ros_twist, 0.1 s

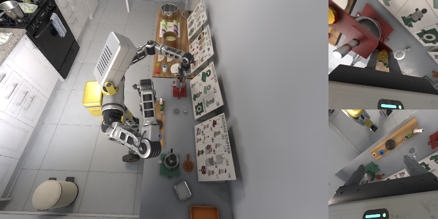R 261 -120 380, 0 0 -100, 50 87 0, 110. L 544 201 233, 0 -1 -100, 32 -95 0, 29. Base. Camera 278 -566 1161, 8 47 -88, 99 -11 3

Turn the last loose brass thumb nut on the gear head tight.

right_twist: {linear: {x: 0.000, y: 0.000, z: 0.000}, angular: {x: 0.00, y: 0.00, z: 0.00}}
right_gripper: {position: 0.110}
left_twist: {linear: {x: -0.005, y: 0.006, z: 0.000}, angular: {x: 0.00, y: -0.02, z: -1.94}}
left_gripper: {position: 0.000}
cmd_vel: {linear: {x: 0.000, y: 0.000}, angular: {z: 0.00}}
